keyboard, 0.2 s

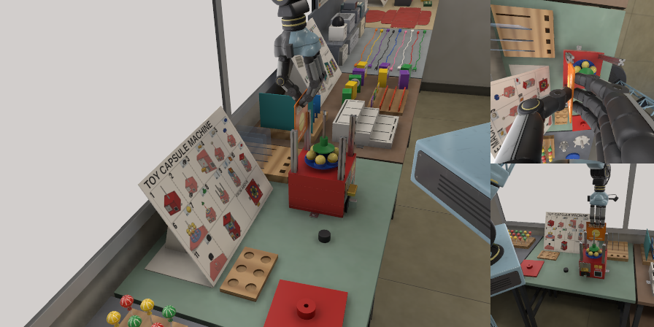R 121 470 1109, 10 99 -5, 92 -11 -38, 0, tips 0 -11 175, 30 9 177, 0 9 177, -30 9 177. Camera 785, -3 52 85, 100 7 0

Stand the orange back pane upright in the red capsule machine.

> d1 f30
